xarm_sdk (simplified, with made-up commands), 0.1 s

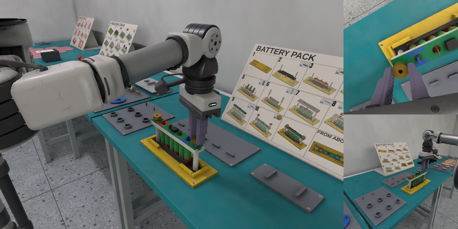R 563 -349 108, 0 0 -100, 22 97 0, 24. Base. Camera 230 -702 409, 53 72 -45, 80 -59 -1
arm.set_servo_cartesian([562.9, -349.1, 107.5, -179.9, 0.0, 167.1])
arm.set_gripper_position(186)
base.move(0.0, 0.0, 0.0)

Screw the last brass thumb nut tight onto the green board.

arm.set_servo_cartesian([562.9, -349.1, 103.5, -179.8, 0.0, 167.1])
arm.set_gripper_position(132)
base.move(-0.1, 0.2, 0.0)
